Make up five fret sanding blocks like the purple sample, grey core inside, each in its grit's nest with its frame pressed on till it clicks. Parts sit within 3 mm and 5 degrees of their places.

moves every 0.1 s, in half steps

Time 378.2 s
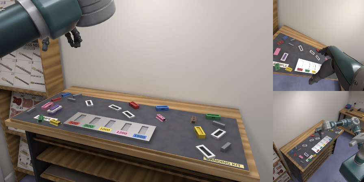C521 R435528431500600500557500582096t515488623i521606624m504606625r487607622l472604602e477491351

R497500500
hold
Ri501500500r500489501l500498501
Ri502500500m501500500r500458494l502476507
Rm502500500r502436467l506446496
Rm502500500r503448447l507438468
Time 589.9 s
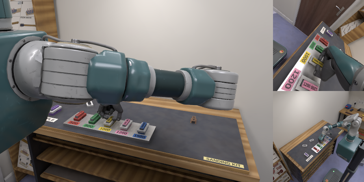C521 R476604433499600500405499531007t517530606i518562607m507543574r490541566l479539559e550543366

R496524498t500501500
R496524498
R497520497499500498500t500502500i500499500m500500499r500500499l500500499
R499514498t500504500i500497500m500500497r500500497l500500497
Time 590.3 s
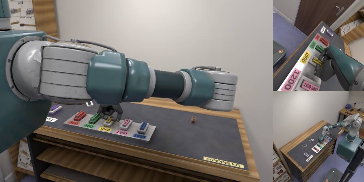C521 R476605433499600501405499532006t517532605i518562606m507543574r490541566l479539559e550543366

R499506498t500505500i500496500
R497498497t501504500m500500497r500500497
R497492497t500502500i500498501m500500497r500500497l501501498
Rt500500501i500500501m500500497l501501498
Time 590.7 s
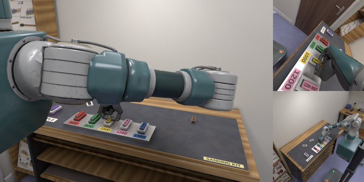C521 R476605433500600500405500531003t518534605i518560607m507544570r490540562l479539556e550543366

Ri500501500m500500497r500501498l500501498
Rt500499500m500500499
Rt500501500i500499500m500500501r500500501l500500501
Rt500501500i500499500
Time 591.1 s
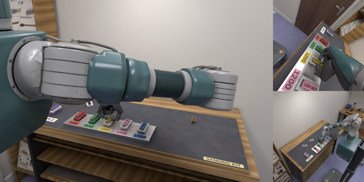C521 R476604433500600500405500531005t517533606i518561607m507544568r490541561l479540555e550543366

Rt500501500m500500501r500500501l500500501
Rt500499500i500501500m500500499r500500499l500500499
Rt500498500i500502500
Rt500497500i500503500
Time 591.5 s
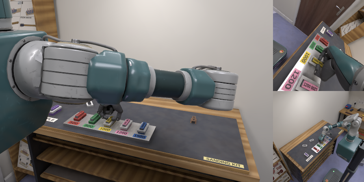C521 R476604433500600500405500531006t517532606i518562607m507544568r491541561l478540555e550543366

Rt500497500i500503500
Rt500492500i499508500m500500503r500500502l500500502
Rt499491501i498509500m500500505
Ri499507500l500500503
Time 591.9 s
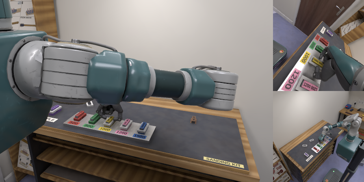C521 R476604433500600500405500531019t517523607i517571607m507543571r491541562l478540556e550543366

Rt499496500m499500503r500500502
Rm499500502l500500502
R497504500r500500502
R497508500m500500501r499500502
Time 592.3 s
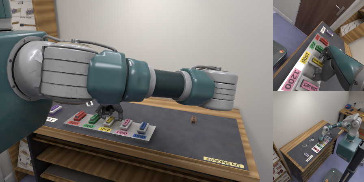C521 R476605433500600500405500531022t516521606i517572607m506543574r491541564l478540558e550543366

R499510498l501499501
R499510498e502498499
Rr500500501
hold
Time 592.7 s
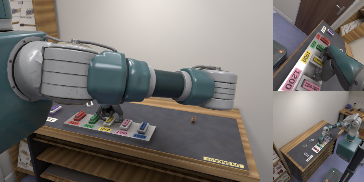C521 R476606433500600500405499531022t516521606i517572607m506543574r490540566l479539559e550543366

hold
Rt501503500i500497500
Rt501505500i500495500
hold
Ri500495500
Rt500499500i500499500
Rt500502499i501496499m500500498r500500498l500500499
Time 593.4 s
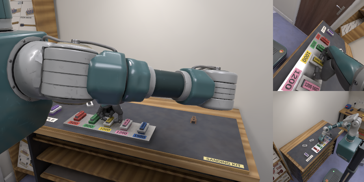C521 R476606433500600500405499531017t517524607i517568608m506543574r490540566l479539559e550543366

Rt500505498i501494497m500500497r500500497l500500497
Rt500507498i501493497m500500497l501500497
Rt501508497i501492497m500500497r500500497
R496496498m500500497r500500497l501501498
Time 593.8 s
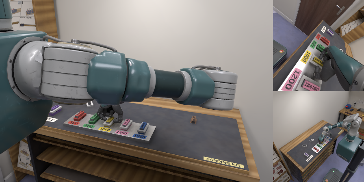C521 R476606433500600500405500531015t517525606i517567607m506543570r490540562l479539556e550543366

R496494498m500500497l500500498
R497494500m500500497r500500497l500500498
R497496500m500500497l500500498
Rm500500497r500501497l500501498
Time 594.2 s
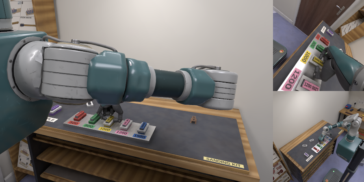C521 R476605433500600500405500531015t517525606i517567608m506543566r490540559l479540554e550543366

hold
Rt500506498i501494498m500500498l500500499
R496502498t500502499i500498499m500500501r500499501
R496506498t500499500i500501500l500499501
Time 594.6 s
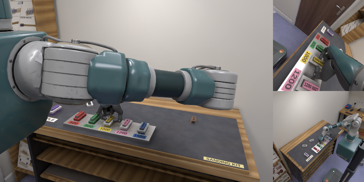C521 R476606433500600500405500531015t517525607i517568608m506543565r490540558l478540553e550543366

Rt500498500
Rt500497500i500502500
Rt500497500i500503500
R499492498t499494500i499506500m500500501r500500501l500500501
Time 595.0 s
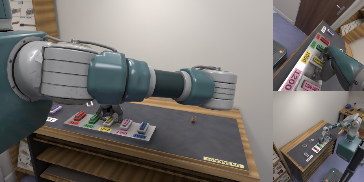C521 R476606433500600500405500531020t517522606i517570608m506543566r490540559l478539554e550543367

R499472498i499506500m500500505r500500502l500500503
R498452501502502499500t499497500m500500506
R498460507502510499500m500500506r500500502l500500503
R499480514500522500500r500500502l501500502
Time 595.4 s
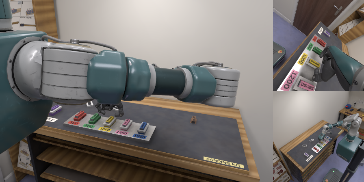C521 R476599434500600501407500536027t516518607i516576608m506543573r490540562l478539557e551540366

R499494524500536500500m500500502r500500502
R499496534500550500500r500500502l501500502
R500496541500558500500r500500502e498492510
R498496545500564500500r500500502
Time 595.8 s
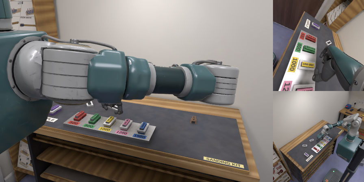C521 R477598442500600500426500567027t516518607i516576608m506543574r490540564l479539559e551539367

R499496547500566500500r500500502l500500501
R498496545500566500500
R499496547502566499500
R499498547503566500500
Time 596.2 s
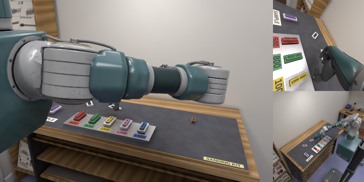C521 R477598452500600500464500593027t516518607i516576608m506543574r490540566l479539560e548541373

R498500545503566500500
R498500545500566500500e469520551
R499500547500566500500e461514560
R499500547502566499500
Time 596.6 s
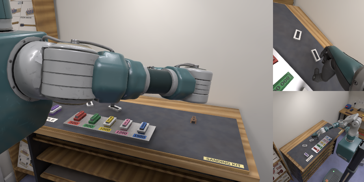C521 R478598462499600500511500599027t516518607i516576608m506543574r490540566l479539560e541546383

R500500544500566497500
R500504544499566498500
R500510541500560500500
R499518534500550500500
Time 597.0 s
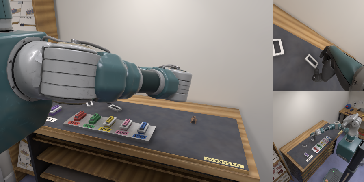C521 R478599471499600501553500585027t516518607i516576608m506543574r490540566l479539560e531550395

R499524524500536500500e463514530
R499528514499524498500e472512520
R497518505e485508510
R497506500e495502504
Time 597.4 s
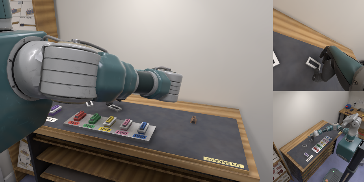C521 R478604474500600500565500576027t516518607i516576608m506543574r490540566l479539560e525552400

R499500498502500499500
hold
hold
R496516498
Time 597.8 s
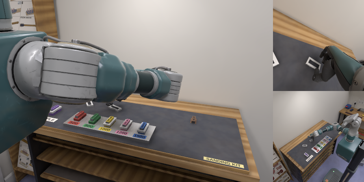C521 R478604474500600501565499576027t516518607i516576608m506543574r490540566l479539560e525552400

R495532497
R495536497
R496526498
R497516500
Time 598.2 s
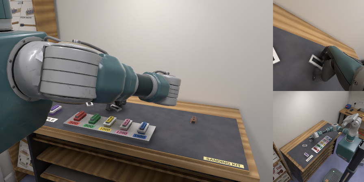C521 R478611473500600500564500576027t516518607i516576608m506543574r490540566l479539560e524556399

R499510498
hold
R499500498
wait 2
Rt501505500i501495500
hold
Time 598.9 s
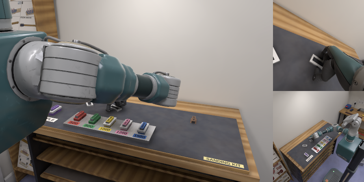C521 R478612474500600500564499576026t516519607i516575608m506543574r490540566l479539560e524556399

hold
Ri500495500
Ri500495500
Rt500499500
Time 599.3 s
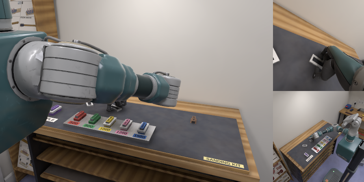C521 R478612474500600500565499576018t517523607i517568608m506543574r490540566l479539560e524556399

Rt499496500i500495500
Rt500501500i500499500
Rt500505499i500497499m500500498r500501498l500500498
Rm500500497r500500497
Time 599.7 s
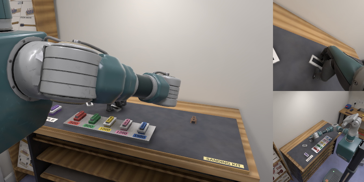C521 R478612474500600500565499576017t517523607i517566608m506543573r490540565l479539559e524556399

Ri501496499m500500497l501500497
Rt501504499i501495498m500500497r500500497
Rt500503499m500500497r500500497l501501498
Rm500500497r500500497l500500498
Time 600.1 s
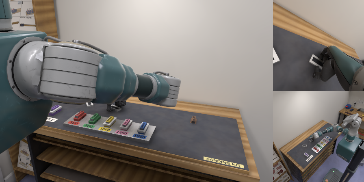C521 R478612474500600500564499576015t517525607i518566608m506543569r490540562l479539556e524556399

Rm500500497r500500497l500500498
R497484500
R497454500m500500497r500501498l500501498
R495436497500494500500e513468503
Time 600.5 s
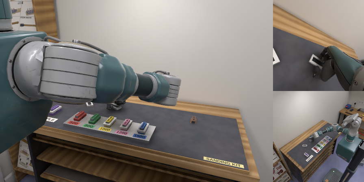C521 R478608474500600501565499576015t517525607i517567608m506543566r491540559l479540554e524555399

R488440489500484500500e517466499
R481458482500472500500i501495498m500501499r499501499l500501499
R470478475500456500500
R462490472500446500500
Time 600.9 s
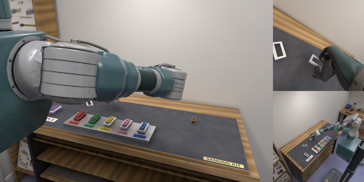C521 R474599471500600501548499588016t517525607i518567608m506544564r490541558l478541553e528549398

R458496467500438500500
R457498466499436498500e528488475
R457498466499434498500e527486476
R457498466500434500500e524486478
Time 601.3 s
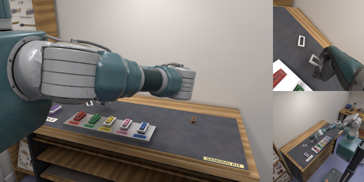C521 R466598464501600500505500600016t517525607i518567608m506544564r490541557l478541552e534547393

R458498467498436501500e521488481
R458500467498436501500e517484486
R455500467500434500500
R457500466500434500500
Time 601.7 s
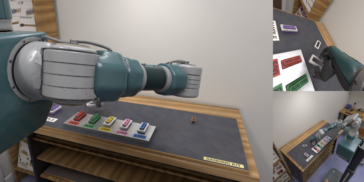C521 R457598457501600500459500591016t517525607i518567608m506544564r490541557l478541552e537544390

R457500466500436500500
R457502466498436501500
R455504467498434501500
R459504469500438500500
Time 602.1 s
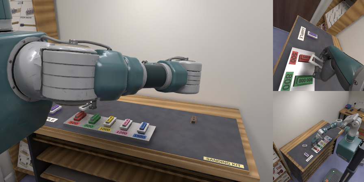C521 R449598450500600500422500563016t517525607i518567608m506544564r490541557l478541552e536542392

R463506471500444500500
R470510475500456500500
R479514484500470500500
R487512490500484500500e492504506
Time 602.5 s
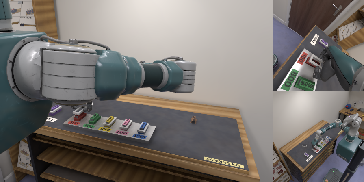C521 R443600446500600501406500535016t517525607i518567608m506544564r490541557l478541552e534543395

Re497500503
hold
R499500498500500500500
hold
hold
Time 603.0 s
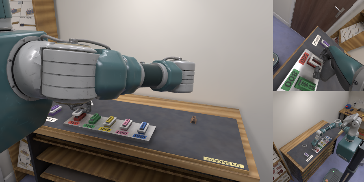C521 R442601445500600500405500532016t517525607i518567608m506544564r490541557l478541552e533543395

R500506503488502504500
R499510506479504506500
R499512506481502505500
R497512500490500503500
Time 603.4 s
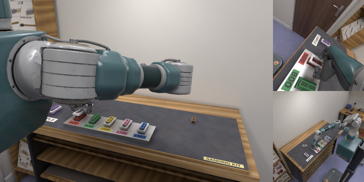C521 R443603446497599490406500533016t517525607i518567608m506544564r490541557l478541552e532545396

R496508495
R497502493502500499500
R498502494512500496500
R497504497519500492500
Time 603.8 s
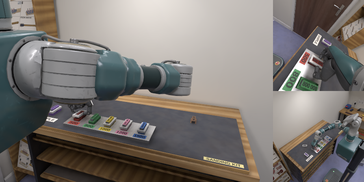C521 R443604445497600492406500533016t517525607i518567608m506544564r490541557l478541552e532546395

R496508498518500493500
R497508500510500497500
R497510500
R497508500e500500500
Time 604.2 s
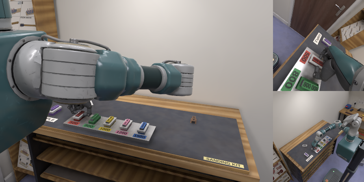C521 R443606445500600500406500533016t517525607i518567608m506544564r490541557l478541552e533546395

Re500496503
R499502498
hold
hold
Ri500496499r500501500
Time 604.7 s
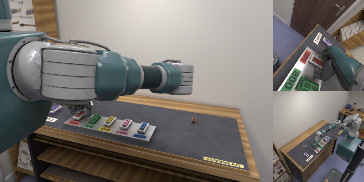C521 R442606445500600500406500533016t517525607i518567608m506544564r490541557l478541552e533545395

R499500498t500501500i500499500
R499498498t500499500i500501500r500499500
Rt500498500i500501500r500499500
R496494495500498500500t500497500i500502500
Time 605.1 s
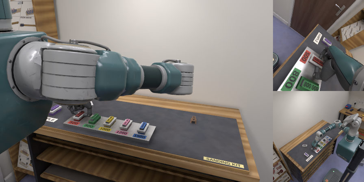C521 R443606445500600500406500533018t517524607i517569608m506544564r490541558l478541552e533545395

R495492494
R496488495500498500500
R497486497i500502500m500499503r500500502l500500502
Rt500501500m500500506r500500504l500500503
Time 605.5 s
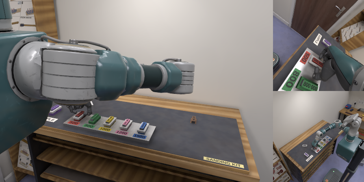C521 R442604445500600500405500532020t517522607i517571608m506544566r490541559l478541553e533544395

R497496500m500500506l500498505
Rm500500506l500499503
Rm500500504r500500502
Rt500503500i500497500m500500504r500499505l501499503
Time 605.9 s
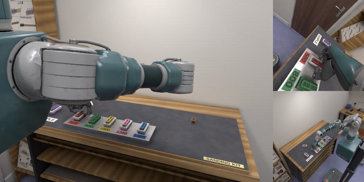C521 R442604445500600500405500532020t517523607i517571608m506544573r490541562l478540557e533544395

Rt500505500i500495500m500500502
Ri500495500r500500503
Ri500495500
Ri500495500
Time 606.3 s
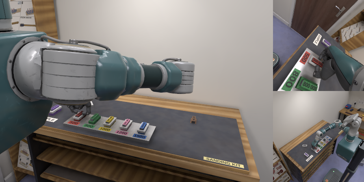C521 R442604445500600500405500532012t517528607i517565608m506544574r490540566l479539560e533544395

Rt500501500
Rt500502499
Rt500501499i500499499
Rt500502499i500497499m500500499r500500499l500500499
R499506498t500501500i500500499m500500501r500499500l501500500
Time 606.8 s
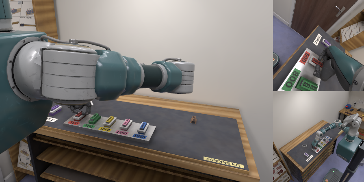C521 R442604445500600500405500532008t517530606i518562608m506543574r490540566l479539559e533544395

R499512498i500499500m500500501r500500499l501500500
R497520500t500501500i500501500m500500501r500500501l500500501
R496526498
R497526497
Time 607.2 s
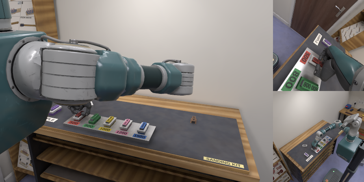C521 R442605445499600501405499532006t517532605i518562606m506543575r490540566l479539560e533545395

Ri499502502
R499516498i499501502r500500499l500500499
R499508498t501502501i500499501m500500498r500500498l500500498
R499502498t501504500i501497500m500500497r500500497l501500497
R497496497t501505499i501496499m500500497r500500497
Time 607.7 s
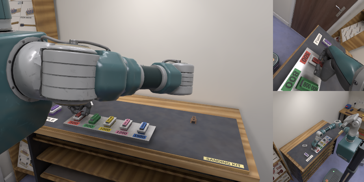C521 R442605445500600500405500532005t518533605i518561606m506543573r490540565l478539558e533545395

R499494496i500497500m500500497r500500497l501501497
R497496497t500500501i499501502m500500497r500500497
Rt499498501i499502501m500500497l500501498
Rm500500499r500501500
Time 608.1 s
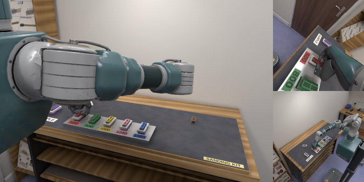C521 R442604445500600500405500532004t518533606i518561608m506543569r490540561l479540555e533545395

Rt500499500m500500502r500501502l500500501
Rr500500502
Rt500497500i500502500r500500502l500500502
Rt499493501i499507501m500500502r500500502l500499502
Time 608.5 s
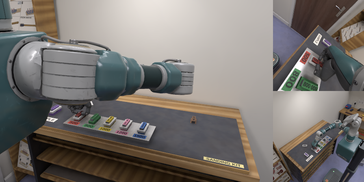C521 R442604445500600500405500532007t518532606i518563607m506543571r490540563l479540557e533545395

Rt499490501i499509500m500500502r500500502l500499503
Rt499492501i499508500m500500503r500500502
Rt500495500r500500502
hold
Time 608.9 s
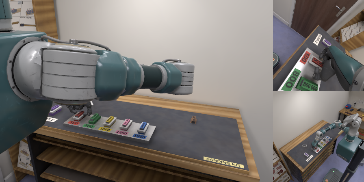C521 R442604445500600500405500532021t517522607i517572608m506543574r490540566l478539559e533545395

hold
hold
R499504498
R499508498
R499512498
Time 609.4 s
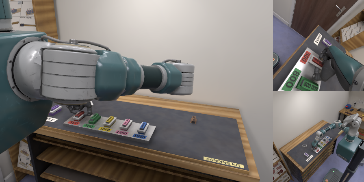C521 R442605445500600500405500532022t517521607i517573608m506543574r490540566l478539559e533545395

R497510500
R496506498
hold
hold
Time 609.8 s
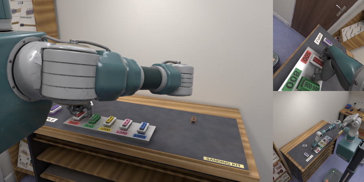C521 R442607445500600500405500532022t517521607i517573608m506543574r490540566l478539559e533546395

hold
Rt500505500i500495500
hold
hold
Rt500501500i500495500
